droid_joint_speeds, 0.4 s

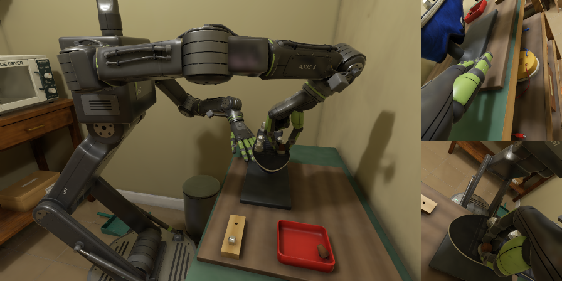R joints 96 24 -105 46 126 -115 -139, 513 -230 167, 0 1 -100, -96 27 0, 9, tips 15 34 124, 23 59 125, 6 56 123, -10 43 56, -22 42 51. L joints 30 30 -44 104 63 -62 -29, 431 39 -4, 5 -15 -99, -31 94 -16, 29, tips 56 -104 74, 26 -141 100, 4 -154 102, -18 -145 97, -40 -123 85. Torso joints 395. Base. Camera 364 -771 400, -5 92 -38, 100 5 -2

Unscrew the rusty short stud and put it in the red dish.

[0.16, -0.15, -0.43, 0.02, 0.07, -0.02, -0.61, 1.00, -0.001, -0.011, 0.007, 0.001, 0.004, 0.004, -0.001, 0.003, 0.002, 0.000, -0.001, -0.002, 0.000, 0.000, 0.000, 0.00, 0.00, 0.00, 0.00, 0.00, 0.00, 0.01, 0.86, 0.000, 0.000, 0.000, 0.000, 0.000, 0.000, 0.000, 0.000, 0.000, 0.000, 0.000, 0.000, 0.000, 0.000, 0.000, -0.002, 0.000, 0.000, 0.000]
